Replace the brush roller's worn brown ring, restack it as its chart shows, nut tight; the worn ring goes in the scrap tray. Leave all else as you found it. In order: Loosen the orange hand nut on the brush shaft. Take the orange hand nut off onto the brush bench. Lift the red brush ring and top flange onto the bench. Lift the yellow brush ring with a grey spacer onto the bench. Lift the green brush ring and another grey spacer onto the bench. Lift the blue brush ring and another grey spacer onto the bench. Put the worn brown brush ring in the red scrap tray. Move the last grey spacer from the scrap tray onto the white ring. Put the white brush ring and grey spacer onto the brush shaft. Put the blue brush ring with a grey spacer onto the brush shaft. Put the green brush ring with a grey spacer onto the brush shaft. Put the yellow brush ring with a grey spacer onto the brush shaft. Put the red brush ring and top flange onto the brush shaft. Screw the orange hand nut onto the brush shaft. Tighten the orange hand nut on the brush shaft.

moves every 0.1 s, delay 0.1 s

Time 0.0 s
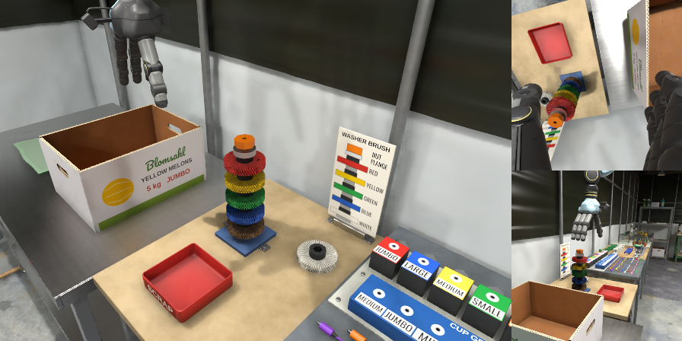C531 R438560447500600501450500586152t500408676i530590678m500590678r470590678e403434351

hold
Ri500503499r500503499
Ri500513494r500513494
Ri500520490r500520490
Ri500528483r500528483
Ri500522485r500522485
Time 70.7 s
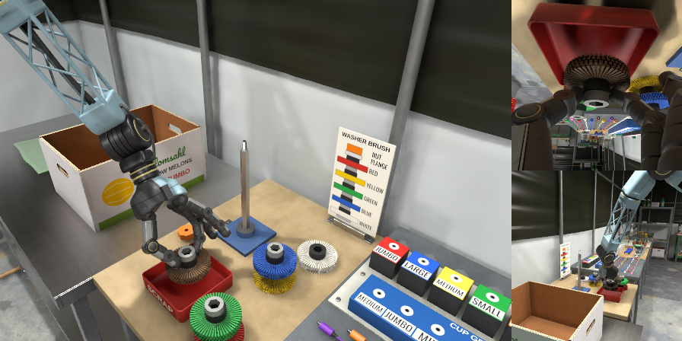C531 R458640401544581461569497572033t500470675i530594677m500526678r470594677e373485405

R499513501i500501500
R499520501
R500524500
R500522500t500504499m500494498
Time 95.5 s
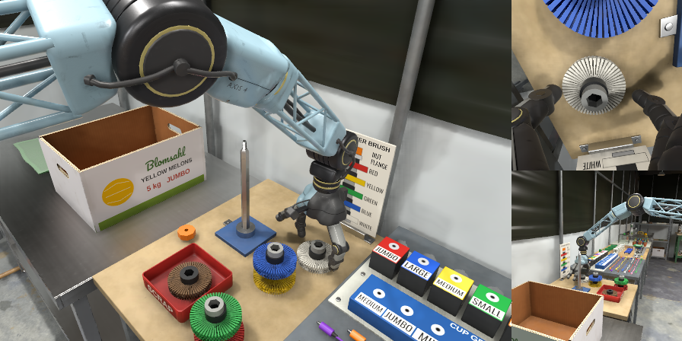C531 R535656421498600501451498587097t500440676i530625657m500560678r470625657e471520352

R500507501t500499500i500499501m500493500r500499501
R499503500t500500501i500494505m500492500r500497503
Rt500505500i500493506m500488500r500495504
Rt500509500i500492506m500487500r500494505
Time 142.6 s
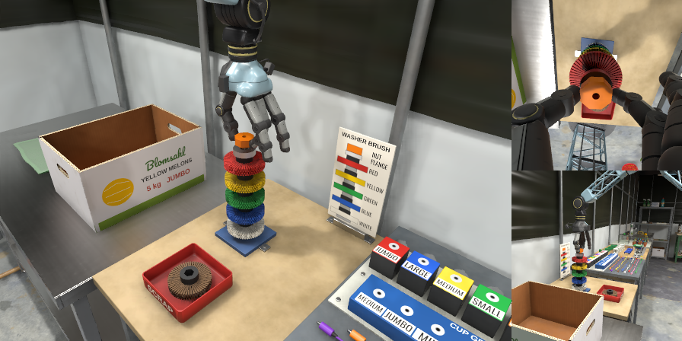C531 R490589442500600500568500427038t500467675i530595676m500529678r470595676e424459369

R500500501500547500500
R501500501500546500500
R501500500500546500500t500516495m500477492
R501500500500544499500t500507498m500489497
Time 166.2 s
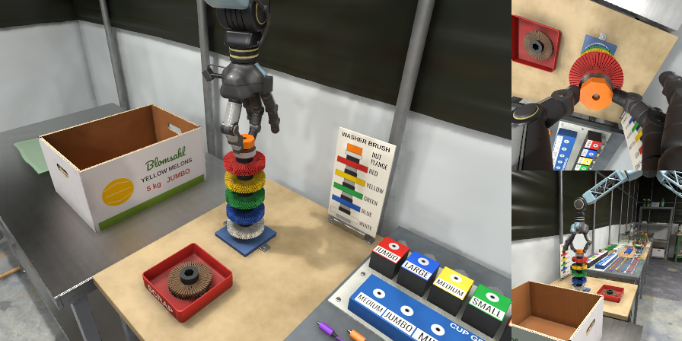C531 R491590443500600500556500583038t500467676i530595676m500529678r470595676e442463355

R498499501500546500500
R498499501500546500500e487496511
R499499501500547500500
R499499501500548500500
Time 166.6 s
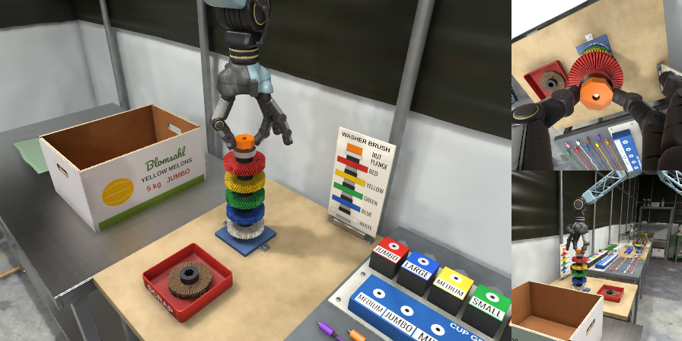C531 R491591442500600500596500526038t500467676i530595676m500529678r470595676e436461360

R499499501500548499500
R499499501500548499500
R500499501500548500500
R500499501500548500500
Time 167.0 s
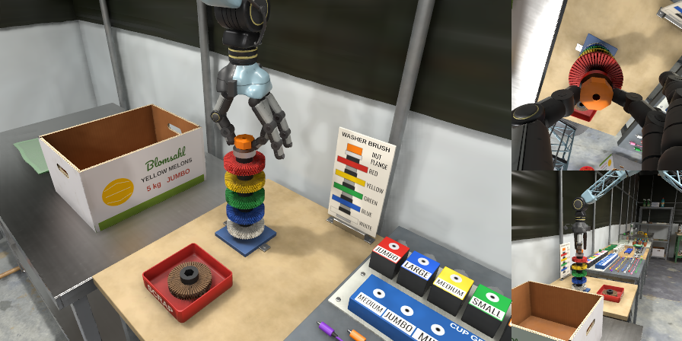C531 R490591442500600500589500455038t500467676i530595676m500529678r470595676e428460366

R500499501500548499500
R500499500500548499500e486501511
R501499500500548500500
R501499500500547500500t500516496m500478493
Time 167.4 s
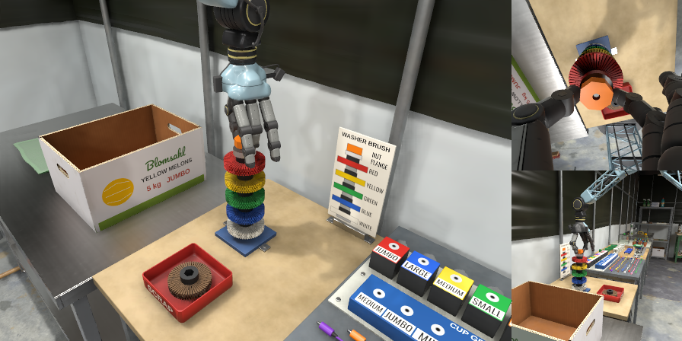C531 R490591443500600500536500407038t500467676i530595676m500529678r470595676e422460371

R501499500500544499500t500507499m500491498
R501499499500539499500t500499500m500500501
R500499499500528500500m500501500
R499500499500516500500
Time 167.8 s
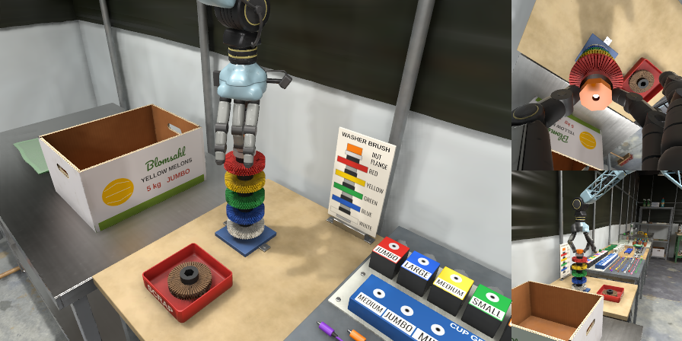C531 R490591443500600500472500404043t500465676i530595676m500531679r470595676e415461377

R500500499500493500500t500500499m500500499
R500500500500469500500t500499499m500501499
R501500500500457500500t500495499i500507497m500506499r500507497
R501500500500454500500t500492500i500517491m500508500r500517491
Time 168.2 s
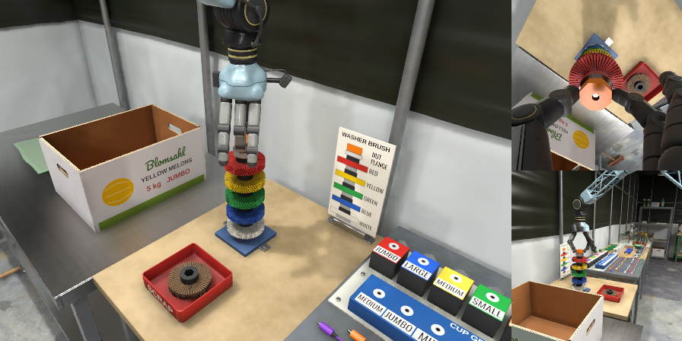C531 R490591443500600500506500400046t500463675i530596676m500533678r470596676e418461374

R500500500500454500500t500494500i500518489r500520488
R500500500500454501500t500498500i500515490r500519487
R500500500500454501500i500513490r500512491
R501500500500455500500i500512490m500499500r500510492
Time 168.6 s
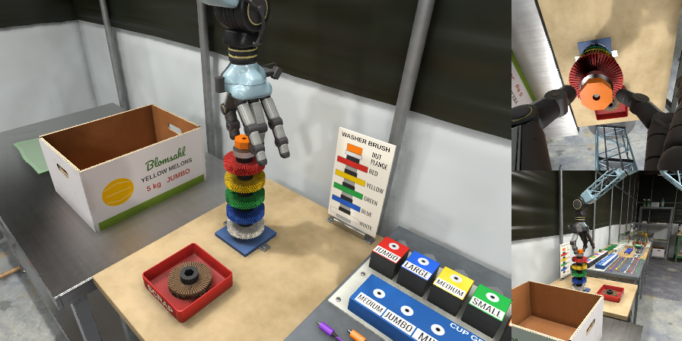C531 R490591443500600500563500422057t500458675i530614665m500539678r470617663e423460371

R500500500500455500500t500504500i500509493m500495500e517500486
R500499500500456500500t500507500m500492500
R501500500500470501500t500510500m500490500
Rt500511500m500495500
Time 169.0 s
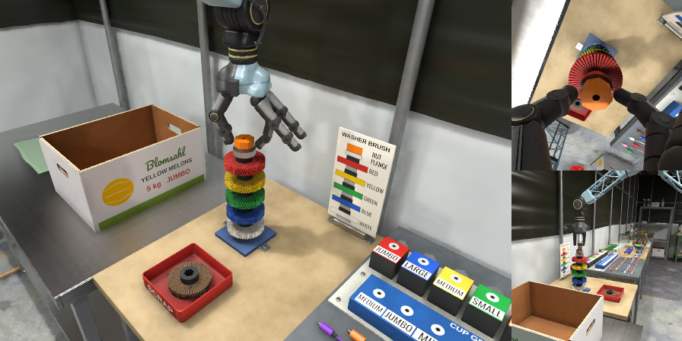C531 R491590443500600500598500480045t500463676i530625657m500532678r470624657e430460364

R499500500500499500500t500504500m500495500
Rt500503499i500499501m500493498
Rt500509497i500496504m500482494r500496503
R500500499500515500500t500517494i500492506m500471489r500493506
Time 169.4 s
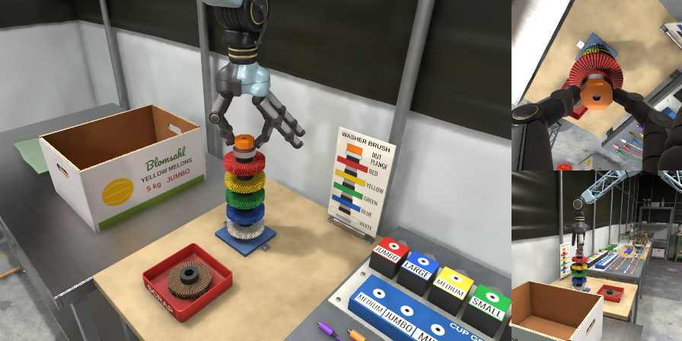C531 R491591443500600500598500481040t500466676i530624658m500530678r470623658e430460364

R500500499500532500500t500521493i500491507m500467487r500492506
R499499499500541500500t500521493i500492506m500466487r500492506
R499499499500542500500i500492506r500492506
R499499499500528500500i500492505r500492505
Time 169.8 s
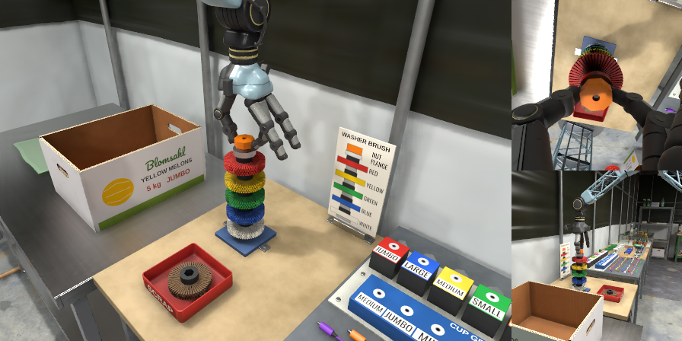C531 R490591443500600500574500432038t500467675i530613666m500529677r470614666e425460369

R500499499500511499500i500492505m500467487r500492505
Ri500492505r500492505
Ri500492505r500492505
R500499500500500500500i500492505r500492505
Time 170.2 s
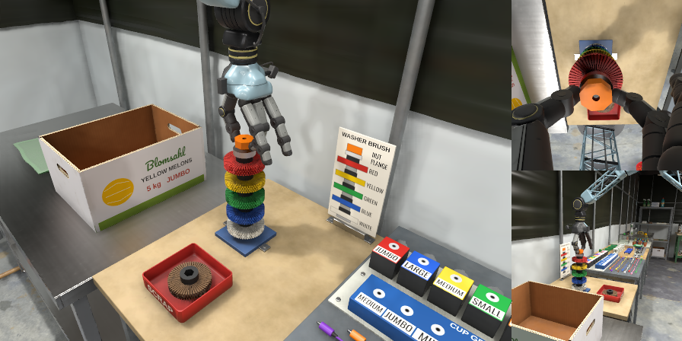C531 R490591443501600500567500425038t500467675i530604672m500529677r470604672e424460369

R500499499500513500500
R499499499500528500500
R499499499500524500500
hold
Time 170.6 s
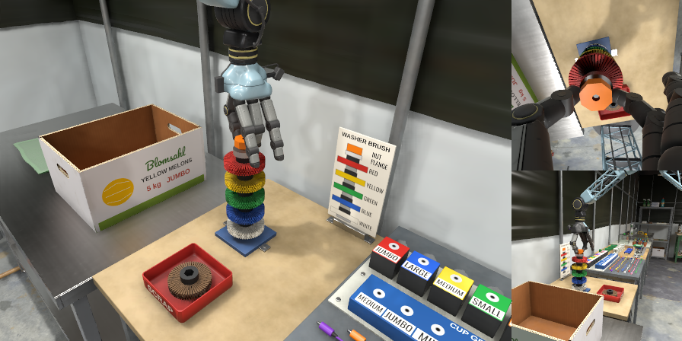C531 R490591443500600500546500411038t500467675i530598675m500529677r470599675e422460371

hold
R499499499500516500500
R499499499500530500500
R499499500500522500500
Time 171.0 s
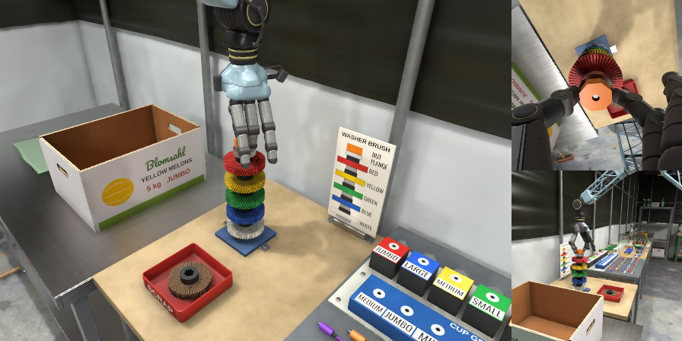C531 R490591443500600500527500404039t500467675i530598675m500529677r470598675e421460372

R501499500500509500500
hold
hold
R503499500501513499500
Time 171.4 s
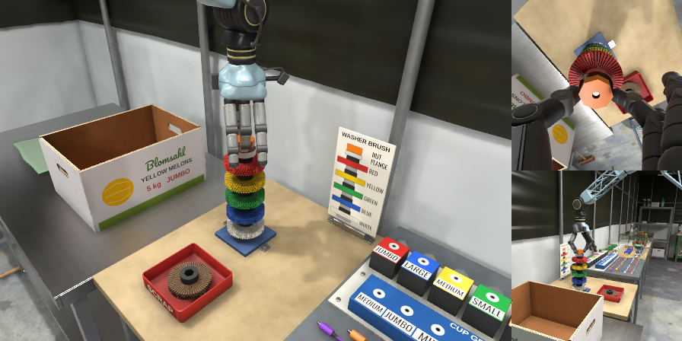C531 R489591442500600500514500401039t500467675i530598675m500529678r470598675e418461374

R503499500501523499500
R504499500500517499500
hold
hold
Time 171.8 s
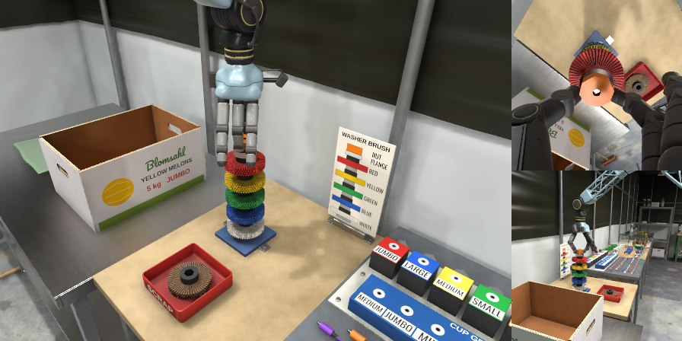C531 R488591443500600500494500400036t500468675i530598675m500528677r470598675e416461376

R507498499500498500500t500516496m500476492
R507498499500496500500t500505499m500491498
Rt500499500m500500501
R507498499501500499500m500501500
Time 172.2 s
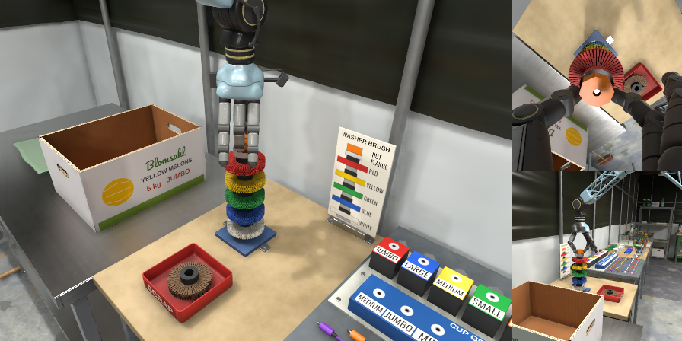C531 R488591443499600499498499400039t500466675i530598675m500529678r470598675e417461376

Rt500500499
R503498499t500501500m500499499
R500490499t500499499m500501499
R500481499t500495500i500509495m500507499r500509495
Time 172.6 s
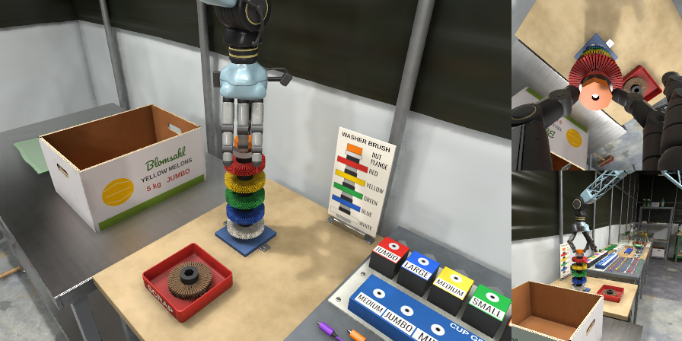C531 R490589442500600500497500400044t500464675i530598675m500531678r470598675e417460375

R499473499500499500500t500489500i500515491m500512499r500515491
R497469499500498500500t500487500i500519487m500514500r500519487e496485488
R492466492500492500500t500487501i500516488m500513501r500516488
R487466483500485500500t500490501i500511491m500509501r500511491
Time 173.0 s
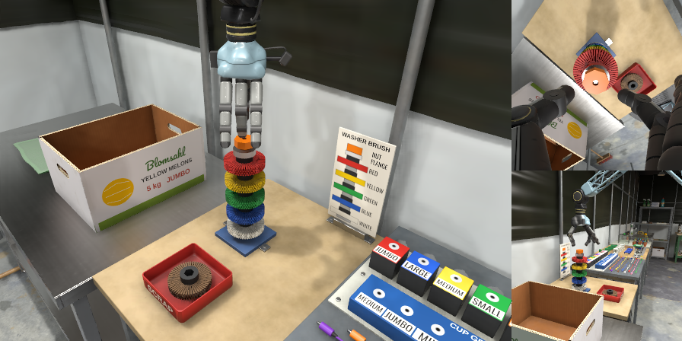C531 R489578442500600500500500400066t500454675i530614666m500543677r470614666e415456372

R480472476500478501500t500495500i500508494r500507494
R477481473499475501500t500498500r500504496
R481490479499480500500i500503498r500503498
R488495486500487500500
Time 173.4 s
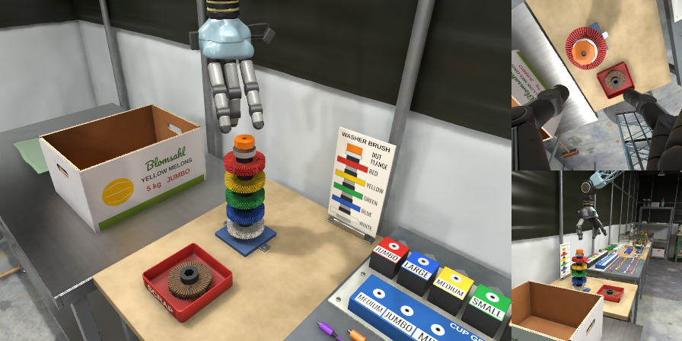C531 R481567432501600500532500405079t500447676i530624658m500550678r470623658e410443360

R494499494500494501500
hold
R501500500499500500500
Ri500502498
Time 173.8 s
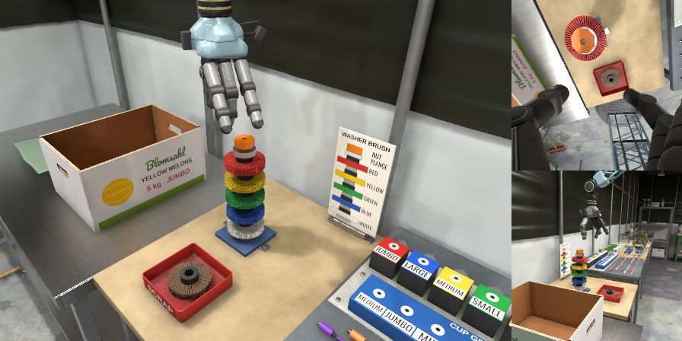C531 R478567429500600500540500408079t500447676i530623658m500550678r470625657e408440357

R500500500500500500500
hold
hold
hold
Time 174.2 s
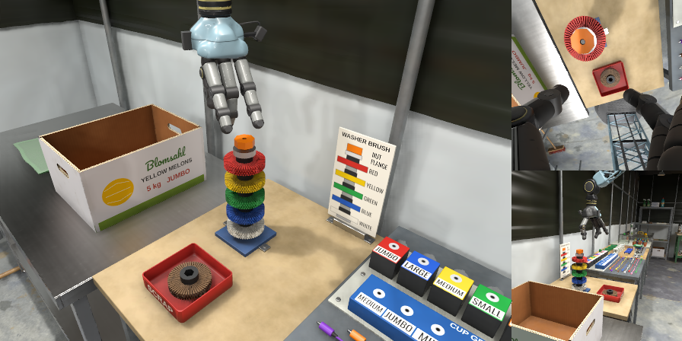C531 R479567429500600500540500408079t500447676i530623659m500550678r470625657e408440357

hold
hold
hold
hold
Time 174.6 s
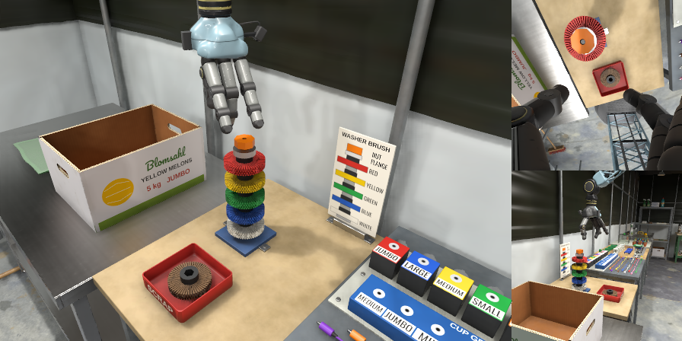C531 R479567430500600500540500408079t500447676i530623659m500550678r470625657e408440357

hold
hold
hold
hold
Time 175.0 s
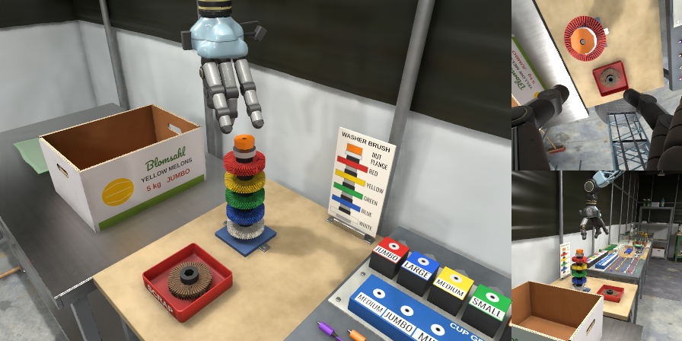C531 R479567430500600500540500408079t500447676i530623659m500550678r470625657e408440357

done
